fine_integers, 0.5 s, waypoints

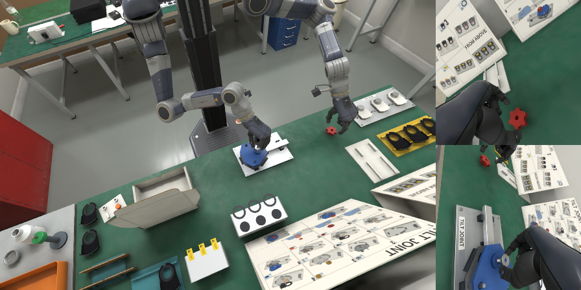R 516 31 79, 27 -23 -94, 67 74 1, 10, tips 15 30 124, 15 65 125, 7 44 68, -10 41 61, -22 40 55. L 541 371 48, 0 0 -100, -99 -11 0, 33, tips 15 -14 125, 15 -80 125, 6 -43 74, -10 -40 66, -22 -39 60. Base. Camera 869 -184 778, -51 9 -85, 34 93 -11
51608,3056,7893,10043,26119,-1676,967,1450,3005,12371,1547,6537,12503,654,4408,6788,-984,4117,6052,-2159,4015,5475,54106,37082,4768,-23395,20959,-67,3304,1493,-1377,12457,1509,-8018,12543,580,-4343,7434,-990,-4026,6601,-2159,-3924,5980,0,0,0

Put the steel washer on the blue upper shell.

51735,2961,6912,9865,26223,-1382,0,1463,3336,12287,1587,6167,12419,648,4425,6734,-988,4114,6057,-2081,4021,5386,54085,36988,1962,-23387,20962,-58,3332,1424,-1330,12455,1509,-7983,12543,580,-4341,7372,-994,-4025,6606,-2138,-3927,5992,23,45,2
